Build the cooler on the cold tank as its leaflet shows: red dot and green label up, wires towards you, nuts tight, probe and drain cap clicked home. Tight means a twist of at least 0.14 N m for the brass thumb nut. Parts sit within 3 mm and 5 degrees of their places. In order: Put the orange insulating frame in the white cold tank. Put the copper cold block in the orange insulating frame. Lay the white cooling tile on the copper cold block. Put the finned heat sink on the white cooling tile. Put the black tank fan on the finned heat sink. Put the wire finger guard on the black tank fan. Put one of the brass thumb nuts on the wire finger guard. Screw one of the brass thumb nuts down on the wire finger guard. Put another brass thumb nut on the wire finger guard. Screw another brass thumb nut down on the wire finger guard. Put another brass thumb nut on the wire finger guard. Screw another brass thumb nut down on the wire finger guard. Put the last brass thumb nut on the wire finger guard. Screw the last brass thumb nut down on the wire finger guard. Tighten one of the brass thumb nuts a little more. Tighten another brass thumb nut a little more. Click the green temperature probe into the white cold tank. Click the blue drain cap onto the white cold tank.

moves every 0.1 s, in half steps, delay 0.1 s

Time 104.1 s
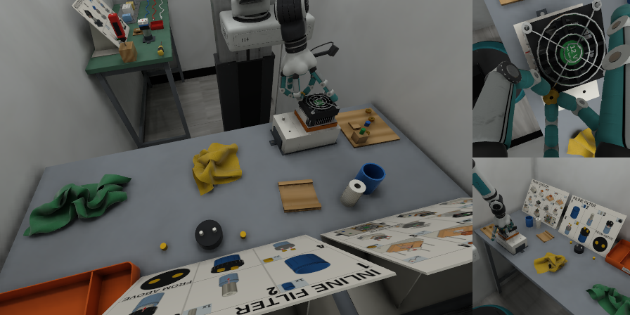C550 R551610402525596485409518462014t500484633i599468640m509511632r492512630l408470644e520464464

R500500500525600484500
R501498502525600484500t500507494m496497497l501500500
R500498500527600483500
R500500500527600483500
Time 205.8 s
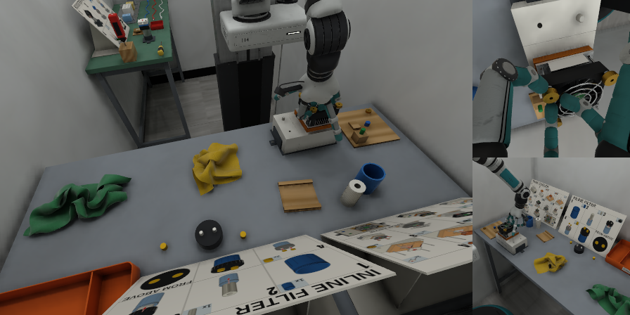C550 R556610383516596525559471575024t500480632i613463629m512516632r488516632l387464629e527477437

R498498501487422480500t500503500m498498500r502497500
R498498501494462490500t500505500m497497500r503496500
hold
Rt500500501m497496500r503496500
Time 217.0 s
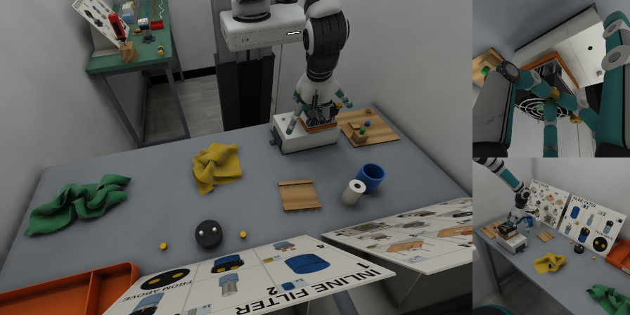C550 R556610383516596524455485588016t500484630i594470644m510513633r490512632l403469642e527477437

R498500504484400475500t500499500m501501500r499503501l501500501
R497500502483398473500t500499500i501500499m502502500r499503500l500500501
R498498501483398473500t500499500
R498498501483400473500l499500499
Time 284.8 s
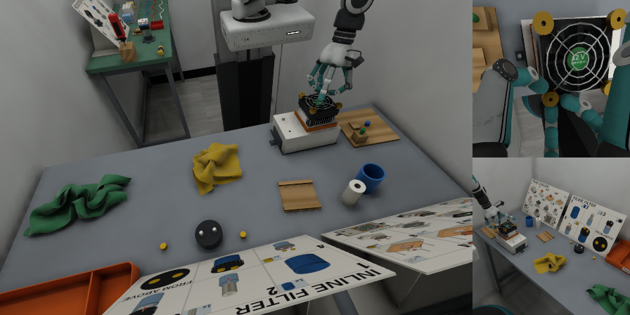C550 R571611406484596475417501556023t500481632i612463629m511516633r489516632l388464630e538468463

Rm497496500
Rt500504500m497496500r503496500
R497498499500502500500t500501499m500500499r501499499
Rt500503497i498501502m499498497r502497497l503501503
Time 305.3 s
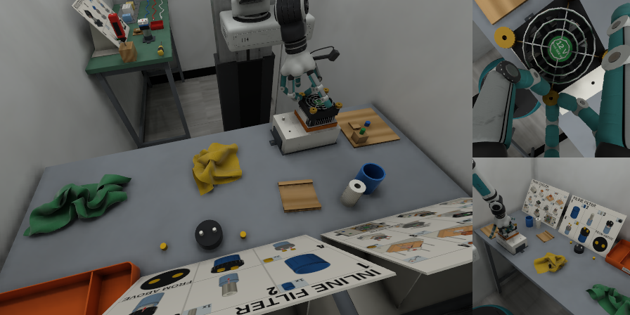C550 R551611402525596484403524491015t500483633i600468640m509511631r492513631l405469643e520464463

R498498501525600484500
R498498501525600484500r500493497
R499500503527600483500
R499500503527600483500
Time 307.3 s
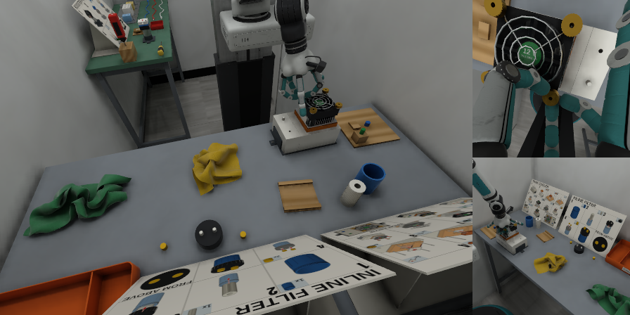C550 R551611402525596484415529543019t500484633i610464632m511516632r491514633l389464631e520464463

Rt500503496i498501502m498497498r502496496l503501503
Ri494502505m498497497l507502506
Rt500506496m497496497r503494495
Rt500511492i495502504m495493494r506490492l506502505
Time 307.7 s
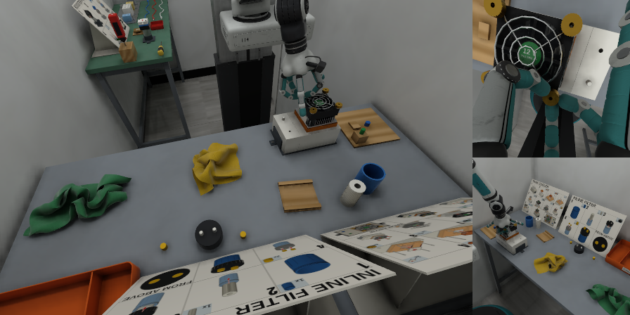C550 R551611402525596484415529544016t500484631i607465635m510514630r491514632l392465634e520464463

R497498499503514498500i495502504l506502504
R496498500512544493500t500511492i494502504m495493494r507489491l506502504
R496498500519568488500i494502504m494492493r507488490l505502504
R496498500520580487500t500513490m492491492r507486489l507502504
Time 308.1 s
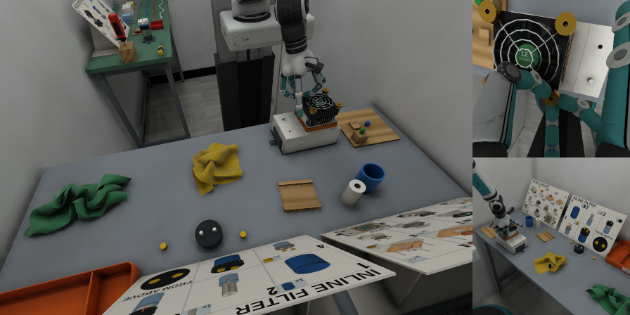C550 R552611402525596484427529562014t500486630i600468640m510512630r493514631l399467639e520464463

R496500500520582487500t500515488i495501503m490490490r507485488l505502503
R496500500520582487500t500515487m489490489r507485487l502500501
R496500500522582486500i496501502r506484487l503501501
R496500500522584486500t500515488m488491489r504483487
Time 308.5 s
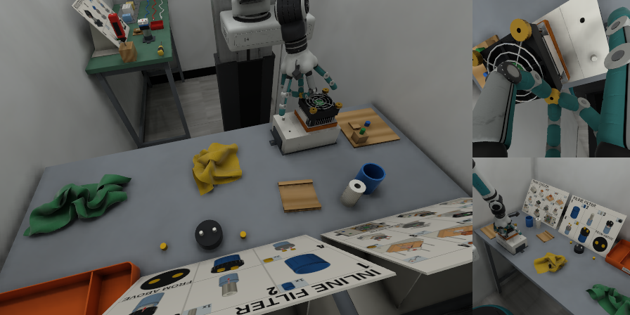C550 R552610402525596484477522595013t500487630i595469643m511511630r496515631l404469642e520464463

R497500502519570488500
R498500504510538494500t500513490i497501501r501481487l504501502
hold
R498500504502502499500t500513491i497501501m486492488r500479486
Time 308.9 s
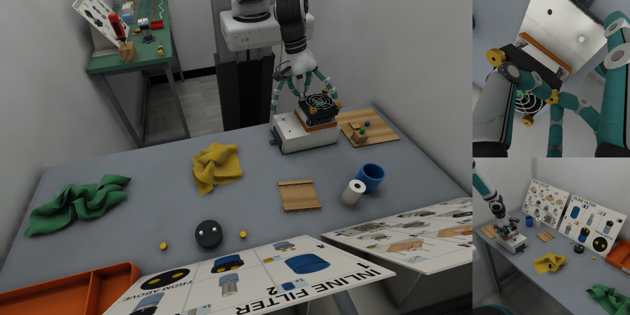C550 R551610401525595483517513598014t500487629i592470644m512510630r498516631l409470644e520464464

hold
hold
Rt500508495m492494493r503488492
R499500503500492500500t500501499m498499499r500497499
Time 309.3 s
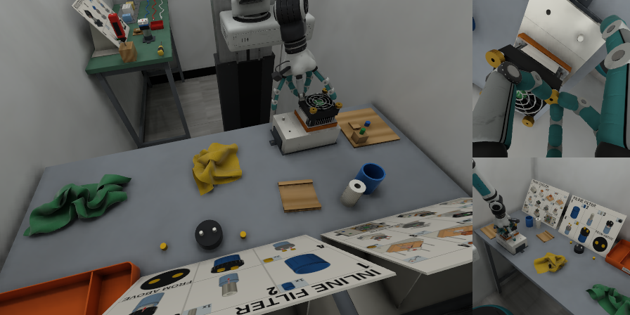C550 R551610401525595483517513598013t500487629i590471645m512510630r497516631l411471645e520464464

R499500503490458506500t500499500m500501500r500501500
R498500501480422513500m500501500
R498500501475402516500t500499500m500501500r499501499
R498500501473396517500t500497503i507498496m500503502r498499500l494498497
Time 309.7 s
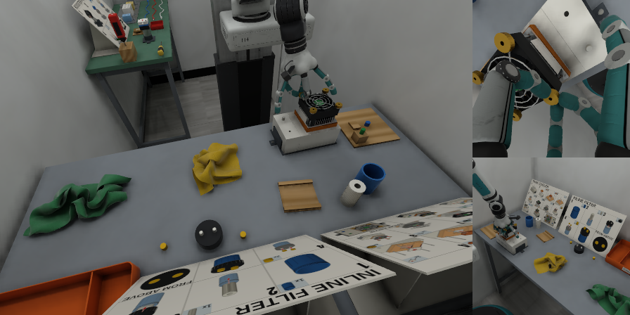C550 R551610401525595484469524592017t500485629i590471645m512511630r496518632l411471645e520464463

R499500503480422513500t500500501i521494487m497501500r496492498l479493486
R499500503492464505500t500500501i518494488m497501500r497493499l482495488
Rt500502499i510497493r499495499l489497492
R497498499500502500500t500503499i501500499m498499499r501496499l498500498
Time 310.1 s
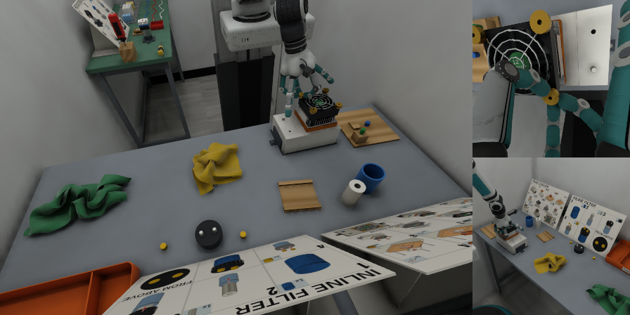C550 R551611402525596484438528573016t500484631i607465634m510513631r493515632l393465634e520464463

R499498498505522497500t500503498i499501501m499498499r502496498l501500501
R500500500512548493500t500504498i498501502m498498499l502501502
R498500501517568489500t500504497i497501503m498498499r503495497l503501503
R497500499520574487500t500505497i496501503m497498498r502494497l504501503
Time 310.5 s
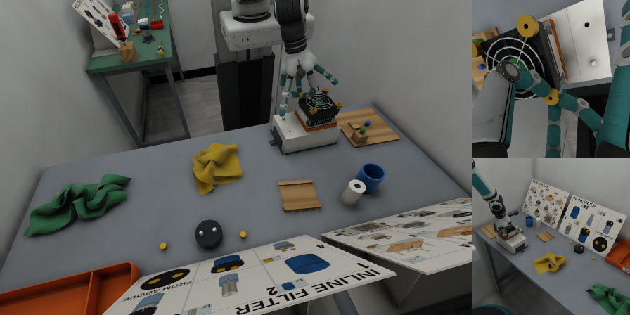C550 R551610402525596484464524590015t500485630i606466635m510512631r495515632l394466635e520464464

R497500499520576487500i498500501m496497498r502494497
R498500501520576487500t500505497i500500499m495497497
R501500502515556490500t500505497i499500501m495497497r502492496
R500500500507526496500t500506497m494497497l501501501
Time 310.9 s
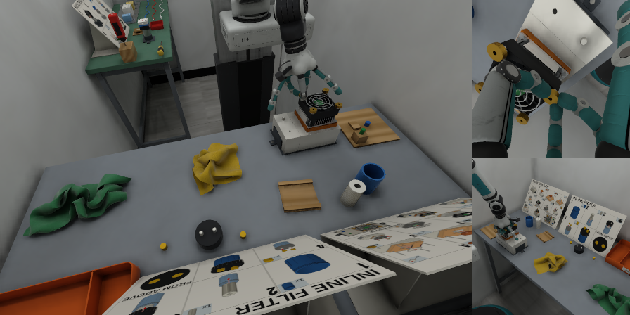C550 R551610402525596484514513598014t500486629i604466636m510511630r498516632l398466637e520464463

Rt500506496i497501502
R498500501t500507496i499500500m493497496r499491496l502501501
R498500501500500500500m494496496r501492496
Rt500503498i501500499m497498498r500496498l500499500
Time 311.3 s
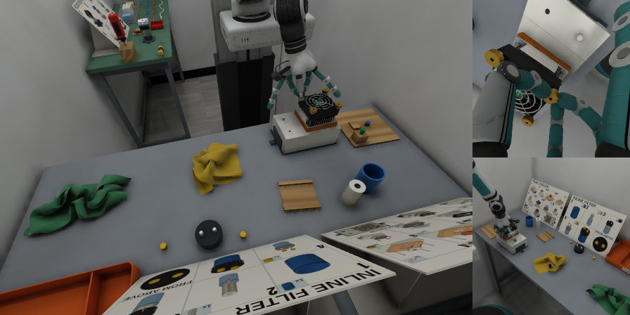C550 R551610402525596484517512598013t500486630i602467638m510511631r499516632l400468639e520464463

Rt500499500m501500500r499500500l498499499
R498500501493474504500i500500501r499500500
R498500501483434511500t500499500m500501500r499501500
R498500501476406515500t500499500m500502500r499501500
R500500500473398517500t500498500m501502500r499501500
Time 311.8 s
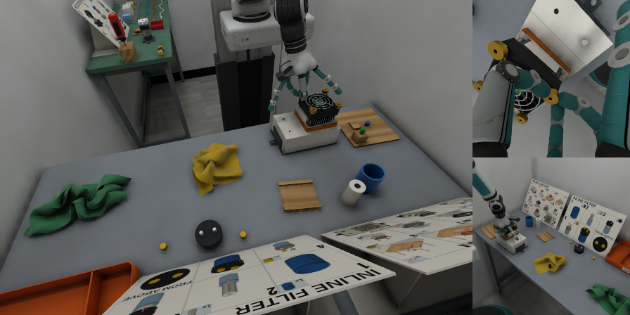C550 R551610402525596484485520597016t500485630i603466638m511512631r498517632l398466638e520464463

R500500500476410515500t500502500i509497492m497499499r496491497l491497493
R498500501486448509500t500509495i507498494m492493494r501484492l495499496
Rt500516489i503499498m489487489r506481486l501500500
Rt500516487i497501502m490488489r508482485
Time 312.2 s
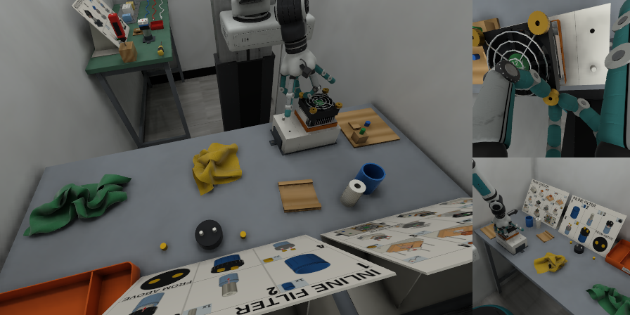C550 R551611402524596484438528573013t500485630i607465635m509511630r495514632l393465634e520464463

R498500501503512498500i496502503r508483486l503501503
R498500501510538494500t500513491i494502504m493491492r506485490l501501501
R498500501517562489500t500511492i494502504m493492493r504486491
R497500499519574488500t500513490i493502504m491491491r504484489l501500501
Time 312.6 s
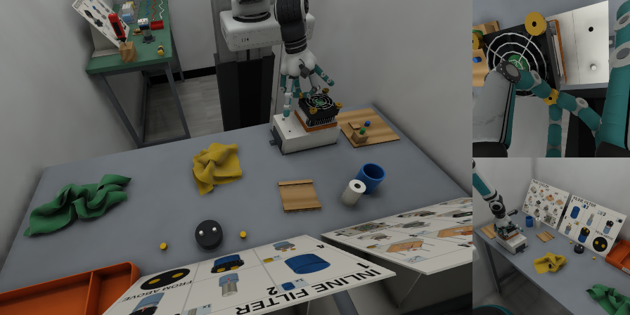C550 R551610402525596484453526584013t500486630i601467638m511510631r498515631l399467639e520464463

R497500499520576487500t500515488i493502504m488491489r504482487
R497502499520578487500t500516487i494502503m487490488r504481486
R496502500519568488500t500516486i494502503m486491488
R497502502512540493500i495502502m485491488
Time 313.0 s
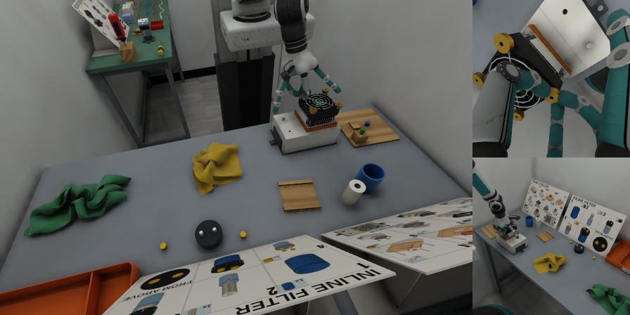C550 R551610402525595484506515599013t500486629i594470643m513508630r499516632l401468641e520464464

Rt500515487i496501502m485492488
hold
hold
Rt500510492m492494493r504487491
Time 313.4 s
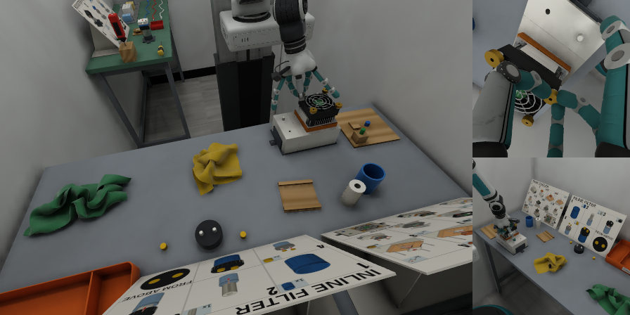C550 R551610402525595484517512598013t500486629i589471645m512507630r500516632l402468641e520464463

R498500501499494503500t500502498i501500500m497499498r500496498l499500500
R498500501493468507500t500499500m500501500r499500500
R498500501483438511500r499500500
R500500500480422513500t500499500m500501500r499500500
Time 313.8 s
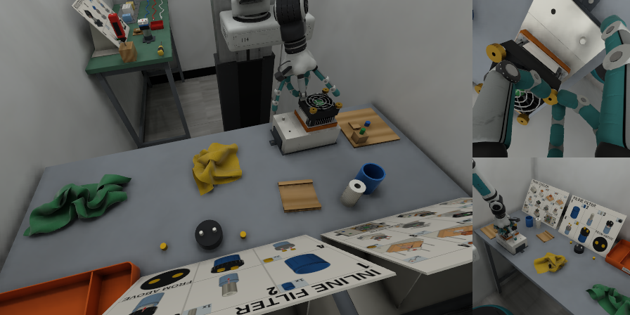C550 R551610402525596484493518598015t500485629i590471645m513508630r499517632l401468641e520464463

R500500500481424512500t500500501i522493485m495503500r495491498l487496490
R501500502488452507500i519494487l489497492
Ri513496490m496501500l493498494
R500500500t500502500i502499498m498499500r499494498l498499498
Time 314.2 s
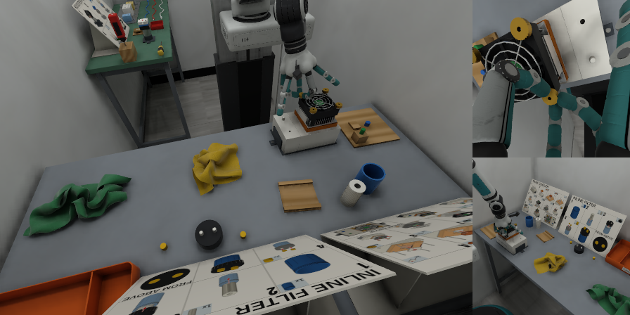C550 R551610402525596484458525587014t500484630i607465634m510510631r496515633l392465633e520464463

R500500500502508499500t500503499i499500501m499498499r501494497
R500500500508534495500i498500502m499497499l498499498
R500500500517564489500t500503498i497501502m499497498r502493496
R500500500522580486500
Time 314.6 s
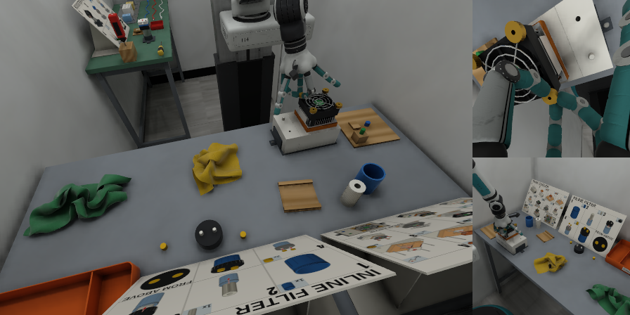C550 R551610402525596484480521596014t500484630i606465635m511509631r498515632l394466635e520464464

R500500500520578487500t500505497i498501502m497498497l498500499
R500500500514550491500
R502500499505520497500t500505497i498501502m495499498r499491496l499500499
Rt500505497i499500501m495499498
